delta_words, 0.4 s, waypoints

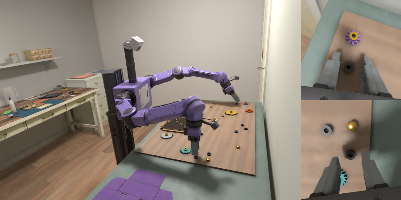R 149 503 764, 0 100 0, -31 0 -95, 38. L 589 505 1371, 54 82 -18, -31 0 -95, 38. Base. Camera 1356, -3 31 95, 99 11 0

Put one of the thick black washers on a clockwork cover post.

L down 26 away 1 B500500500
